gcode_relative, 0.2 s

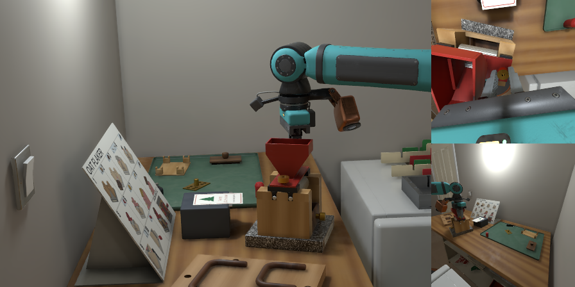R 459 -198 165, 0 0 -100, 14 -99 0, 23. Base. Camera 556 1390 616, 5 -97 -25, -100 -4 -5

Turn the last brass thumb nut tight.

G91 G1 X0.0 Y-0.1 Z0.0 A0.4 B0.2 C-6.8 S15.9
